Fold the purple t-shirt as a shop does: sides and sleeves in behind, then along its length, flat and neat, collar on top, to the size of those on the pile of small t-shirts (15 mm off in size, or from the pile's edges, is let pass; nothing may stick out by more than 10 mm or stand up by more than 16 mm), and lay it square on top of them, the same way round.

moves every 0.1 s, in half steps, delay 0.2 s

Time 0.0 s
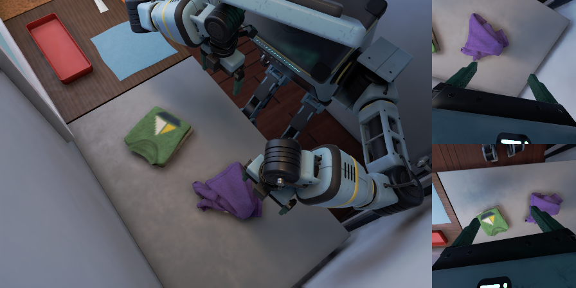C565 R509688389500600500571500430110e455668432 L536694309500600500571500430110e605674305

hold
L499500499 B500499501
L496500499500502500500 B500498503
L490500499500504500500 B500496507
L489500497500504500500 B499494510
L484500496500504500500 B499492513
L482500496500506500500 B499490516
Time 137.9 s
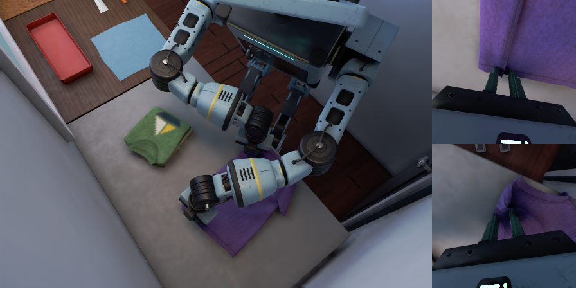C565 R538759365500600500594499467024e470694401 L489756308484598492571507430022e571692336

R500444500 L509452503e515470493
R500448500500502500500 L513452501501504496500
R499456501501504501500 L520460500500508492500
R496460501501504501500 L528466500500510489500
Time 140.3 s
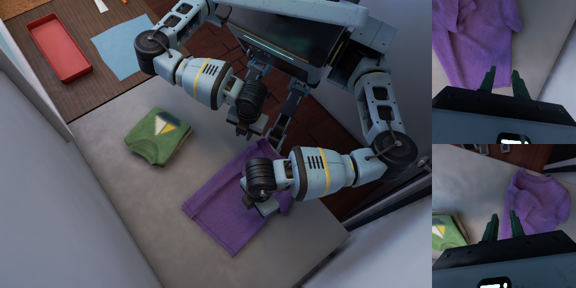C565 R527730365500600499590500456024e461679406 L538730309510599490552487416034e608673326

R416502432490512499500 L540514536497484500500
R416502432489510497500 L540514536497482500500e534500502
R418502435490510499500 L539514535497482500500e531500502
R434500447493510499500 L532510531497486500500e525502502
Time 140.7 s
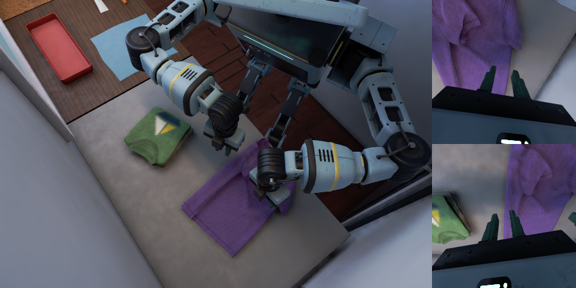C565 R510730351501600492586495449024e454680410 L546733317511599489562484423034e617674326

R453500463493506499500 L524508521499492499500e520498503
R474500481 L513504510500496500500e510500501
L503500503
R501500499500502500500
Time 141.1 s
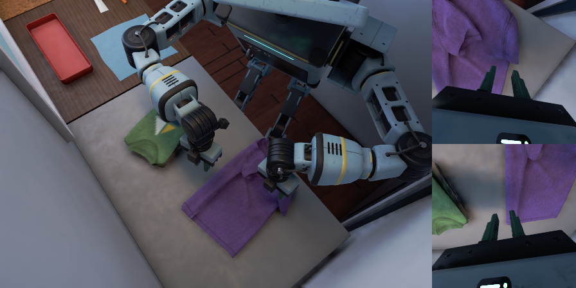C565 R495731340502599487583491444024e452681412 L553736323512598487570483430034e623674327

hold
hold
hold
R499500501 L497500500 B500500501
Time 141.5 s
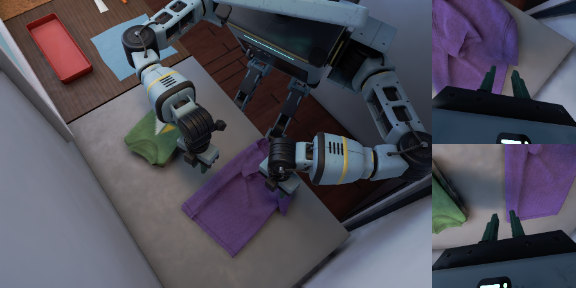C565 R494731339502599486582490444024e452681412 L553736324512599488570483431034e623674327

R496500504 L494500500 B500500502
R493500504 L493500502500502500500 B500500504
R490500504500502500500 L490500502 B500500506
R487500507500504500500 L486500500500504500500 B500500508
R485500510500504500500 L482500502 B500500509
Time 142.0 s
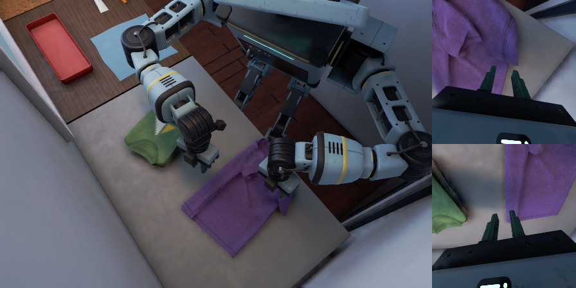C565 R494731339502599486582490444024e451681412 L553736324512599488570483431034e623674327

R482500513500504500500 L480500503500504500500 B500500510
R479500513500506500500 L477500503500506500500 B500500512
R478500514500506500500 L475500503500506500500 B500500514
R478500514500506500500 L472500503500506500500 B500500515
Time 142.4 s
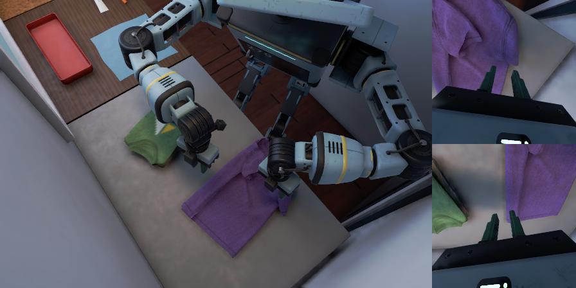C565 R494731339502599486582490444024e450682411 L553736324512599488570483431034e623674328

R473500516500506500500 L470500505500506500500 B500500516
R471500519500506500500 L468500505500506500500 B500500517
R469500520500508500500 L465500505500508500500 B500500518
R468500522500508500500 L465500505500508500500 B500500520
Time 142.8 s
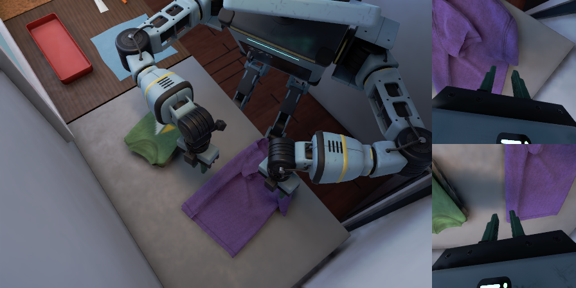C565 R494731339502599486582490444024e448682410 L553736324512599488570483431034e623675330

R468500522501508501500 L462500505500508500500e463492498 B500500521
R465500522501508501500e476492524 L460500506500508500500 B500500522
R464500523500508500500 L459500505500508500500 B500500522
R462500525500510500500 L456500505499510501500 B500500523
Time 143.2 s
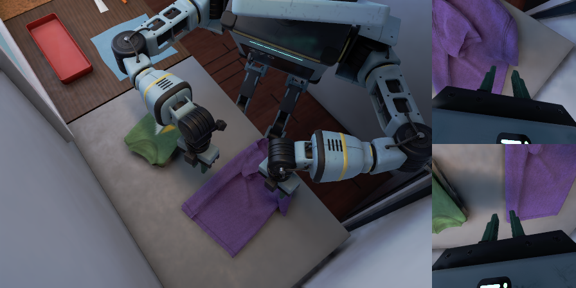C565 R494731339501599486582491444024e445682407 L553736324512599488570483431034e623674332

R462500525500510500500 L455500506499510501500 B500500523
R462500525500510500500 L455500506500510500500 B500500524
R462500527500508500500 L456500508500510500500 B500500524
R461500526500510500500 L456500508500510500500 B500500524
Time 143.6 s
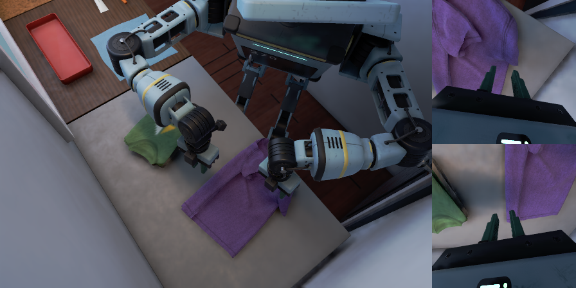C565 R494731339501599486582491444024e443681405 L553736323512598488570483431034e623674336

R461500526500510500500 L456500505500510500500 B500500524
R461500526500510500500 L456502505500508500500 B500500524
R461500526500510500500 L455500506500508500500 B500500524
R459500525501508501500 L455500506500510500500e460494503 B500500524
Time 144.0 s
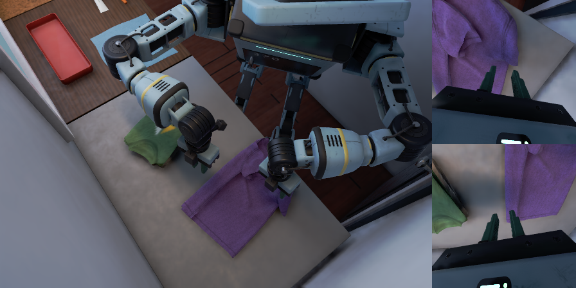C565 R494731339502599485582490444024e440682403 L554736323513598488570483431034e623675340

R462500525503508500500 L456500505500510500500 B500500524
R462500525501510499500 L458500506499510501500 B500500523
R464502523500510500500 L458500506499508501500 B500500523
R466500523500508500500 L459500505500508500500 B500500522
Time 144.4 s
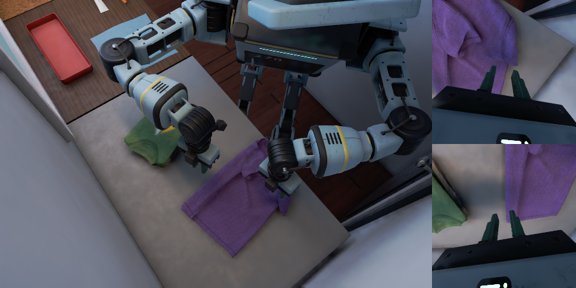C565 R494731339502599486582491444024e438682401 L554736323513598488570483431034e622675344

R468500522500508500500 L462500505500508500500 B500500521
R468500522500508500500 L463500506500508500500 B500500520
R469500520500508500500 L465500505500508500500 B500500519
R472500517500506500500 L468500505500508500500 B500500517
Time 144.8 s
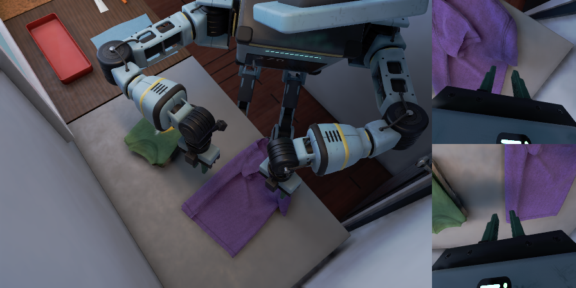C565 R495731339502599486582490444024e437682399 L554736323513598488571482431034e622676348

R473500516500506500500 L470500505500506500500 B500500516
R476500516500506500500 L472500503500506500500 B500500515
R478500514500506500500e485496521 L476500502500506500500 B500500514
R479500513500504500500e488492519 L477500503499504501500e480498503 B500500513
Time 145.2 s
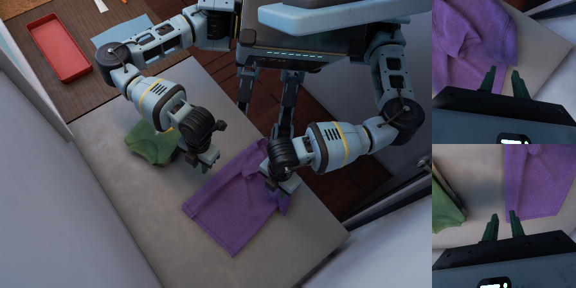C565 R495731339502599486582490444024e436683398 L554736324513598488570482431034e621676351

R483498512501504501500 L480500503500504500500e485492504 B500500511
R486498509500504500500 L482496502500504500500e485490504 B500500509
R486504509500504500500 L487504502 B500500508
R489500506 L489500500500502500500 B500500507
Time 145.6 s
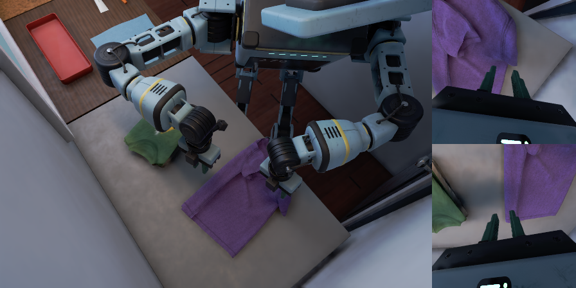C565 R495730339502599486583491444024e435682396 L554736324513598488570483431034e620676354

R493500504 L492500500 B500500505
L494500500499502501500
R499500501500502500500
L500500500500500500500
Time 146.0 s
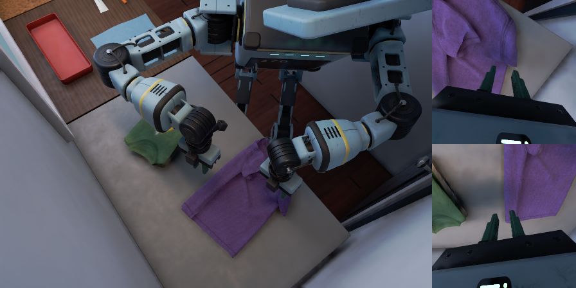C565 R495731338502599486583490445024e435682396 L554736323513598488571483432034e620676355

hold
hold
R508500480500502503500 L504500501501498501500
R516502457499504504500 L510500501503496503500
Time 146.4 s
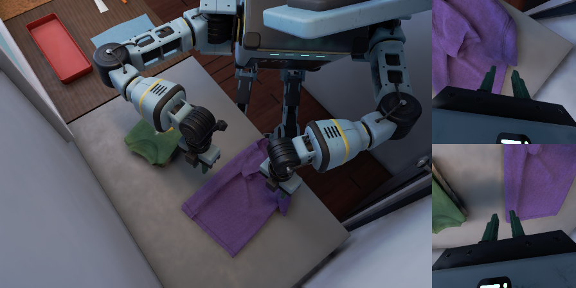C565 R495731339502599485582490444024e435682396 L554736323512598488571483431034e620676355

R527504435500504506500 L514502500503492506500
R534506419499506507500 L517504503503490506500
R538508415499508507500 L520506503504490504500
R537512416497508509500 L520506503506490506500
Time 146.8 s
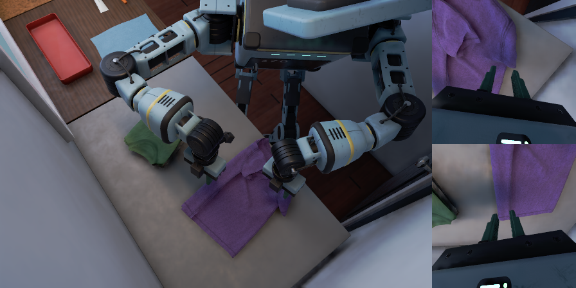C565 R499731328498599485581493442024e440682389 L556736324510599490574486434034e622677355

R534514419497508509500 L518506504504490507500
R534516422497508509500e570498448 L520508505504490507500
R534518425497506509500e576496451 L521508504504490504500
R534520427497506509500 L520510505504490504500
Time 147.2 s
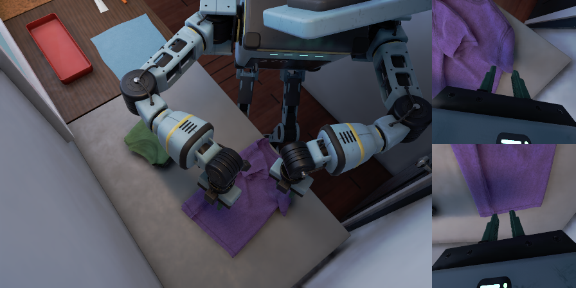C565 R507734310491598485577498437024e455683374 L561737324506600494579491440034e628678354

R534524430497508509500 L518512504504490507500
R532534433499508510500 L520522505506488508500
R532544433499506510500 L518530504507486510500
R530554440499506510500 L520542505509488511500
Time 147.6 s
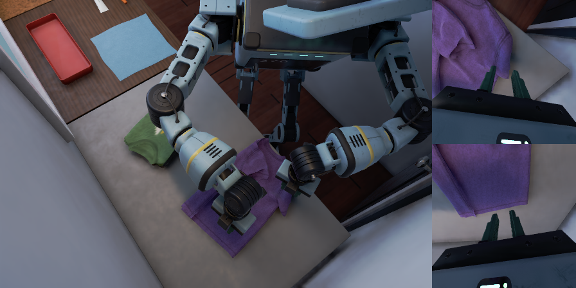C565 R514739295484598485574502433024e473683364 L565740326502600498584497446034e635680354

R525550454497506509500 L516540504507490510500e528522502
R517540469497504506500 L511530503504492507500
R507522484 L504514501
R501506493499500501500 L500504503
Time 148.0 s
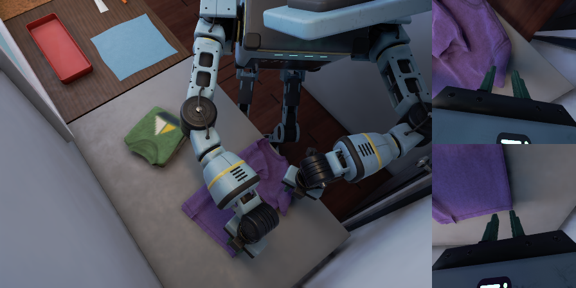C565 R520749283477596486571507429024e494689359 L569748326495600503588506453034e641686355

hold
R500500500 L500500500
R500502500 L501502499
R499510499 L499510501
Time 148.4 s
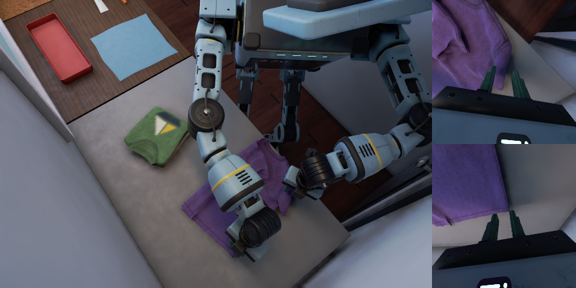C565 R521751282476596485570507429024e499690358 L569749327494600503589507454034e643687355

R499518499 L497520503
R497522497 L497526503
R497522497 L497526503
R499522499 L497524503
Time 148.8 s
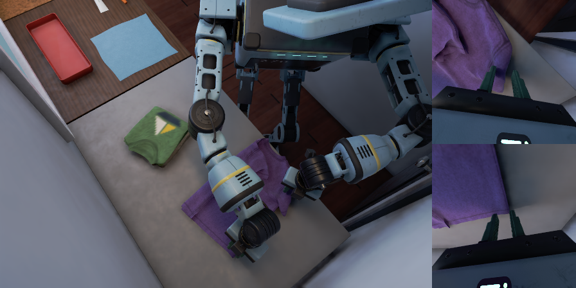C565 R521753282476596485570507429024e499691358 L569752327494600503589507454034e643688355

R499522499 L497524503
L499516501
R500504500
hold
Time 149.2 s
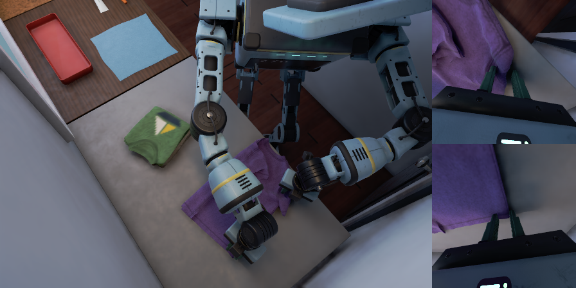C565 R520758281476596485570507429024e500694358 L568757328494600503589507454034e642691355

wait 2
R500502500 L500502500
R499504499 L500504500
R499506499
R499506499
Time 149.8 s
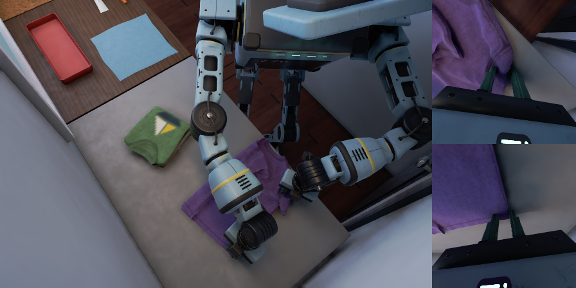C565 R520758281476596485570507429024e500694358 L568757327494600503589507454034e642692355

L499504501
hold
L500506500
hold
L500504500
hold
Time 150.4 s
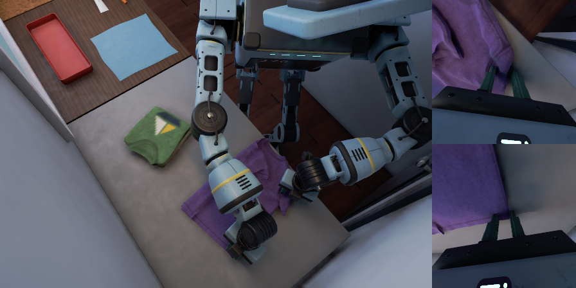C565 R520759281476596485570507429024e500695358 L568758328494600503589507454034e642692355

hold
R500504500500500500497 L500504500500500500497
hold
R497506500501500501497
hold
R499504501500500500497
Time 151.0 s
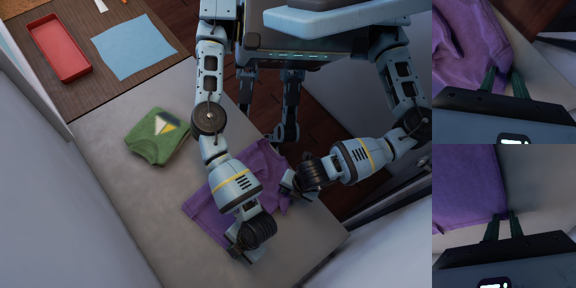C565 R520759281476596485570507429019e500695358 L568758328493600503589507454034e642692355

hold
R499506499500500500497 L500504500501500499497
hold
R500506500501500501497 L501506499500500500497
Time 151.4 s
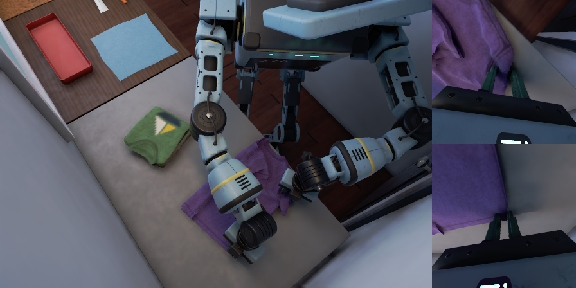C565 R520759281476596485570507429013e500695358 L568758328493600503589507454029e642692355

hold
R500506500500500500497 L501504499500500497497
hold
R497506500501500499497 L501506499500500500497
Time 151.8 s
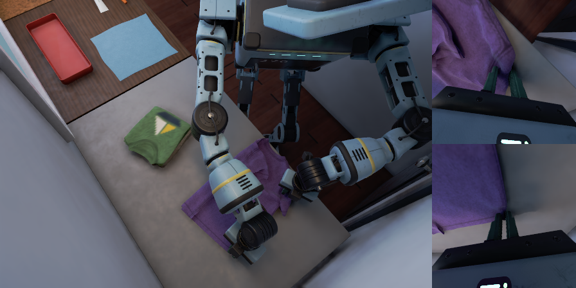C565 R520759281475596485570507429005e501695358 L568758328493600503589508454023e642692355

L503506500500500500500
L503506500500500500497
hold
L501504499500498497497
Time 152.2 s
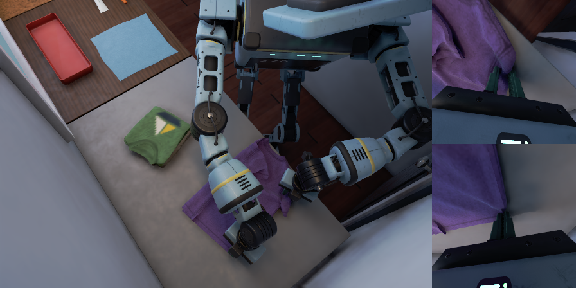C565 R520759281476596485571507429003e500695358 L568758328493600503589508454018e642692355

R500506500500500500508
L501506499501500499497
hold
L501506499500500500497
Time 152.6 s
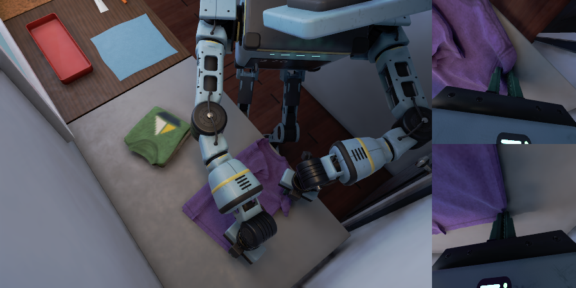C565 R520759281476596485571507429003e500695358 L568757328494600503589507455013e642692355

hold
L503506500499500499497
hold
hold
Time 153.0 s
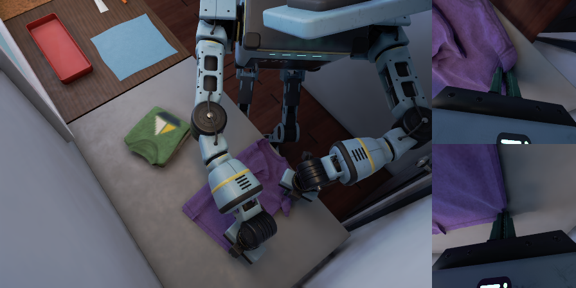C565 R520759281476596485571507429003e500695358 L568757328493600503589508454006e642692355

L503506497501500499500
hold
hold
hold
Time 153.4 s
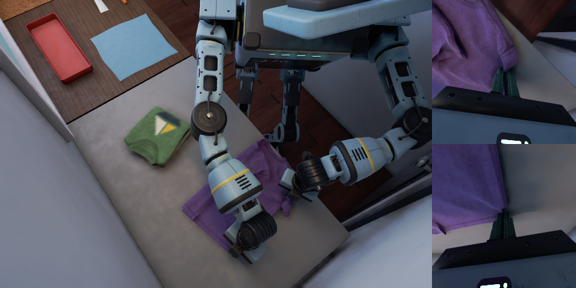C565 R520759281476596485571507429003e500695358 L568757328493600503589507454005e642692355

R499506499501500501490
hold
R500506500500500500500 L503506500
hold
hold
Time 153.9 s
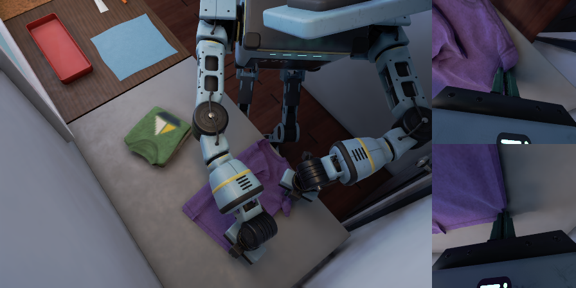C565 R520759281475596485571507430003e501695358 L568757328493600503589507454005e642692355

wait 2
R496498501500500497500 L500498500500502497500
R496492504499500496500 L497490503499504496500
R492482506497502494500 L493480507496508493500
R490476510497502492500 L490474510496512490500
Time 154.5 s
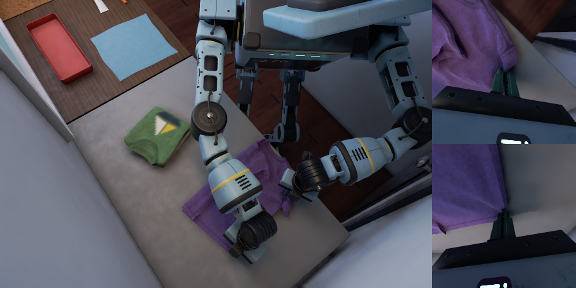C565 R520758281476596485571506430003e499694358 L568757328494600503588507454005e642692355

R489474511496500490500 L489474511496514490495
R487480513496500487500 L486476514494514492500
R485482513496500487500 L485478516493514490500
R482482516496500487500 L482480519491516489500
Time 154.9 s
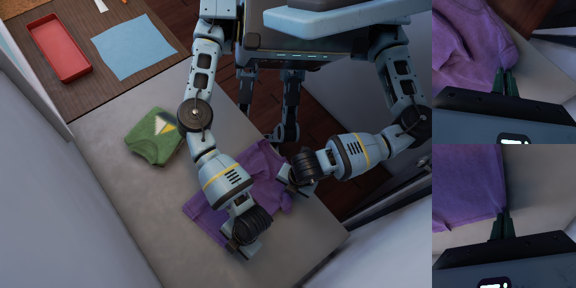C565 R518754283482597482571501429003e490692359 L566752330500600500585500447003e638688354

R480484517494500486500 L482482519491516489500
R480488517494500486500 L479484522493518490500
R483494517496500487500 L479490522493518490500
R483498517493498487500 L481496520491518489500e465480502
